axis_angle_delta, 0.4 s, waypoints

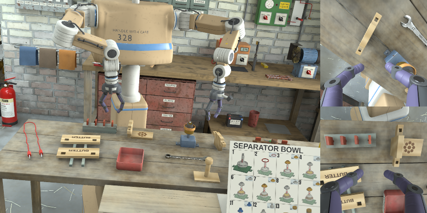R 284 -141 155, -7 8 -99, 32 95 6, 39, tips 0 -28 146, 0 28 147. L 399 334 155, 0 -5 -100, 47 -88 4, 41, tips 0 31 146, 0 -26 146. Base. Camera 1776 -400 812, -88 29 -38, 28 96 9

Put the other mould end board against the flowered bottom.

right position: 2.1 -9.3 1.7; rotation: 0.24 -0.97 -0.01 3.0; gripper: 4.0; thumb: 0.0 0.0 0.0; index: 0.0 0.1 0.0
left position: 3.9 3.2 -3.2; rotation: 0.09 -0.04 -1.00 27.8; gripper: 4.6; thumb: 0.0 0.0 0.0; index: 0.0 -0.4 0.0
base: 0.0 0.0 0.0
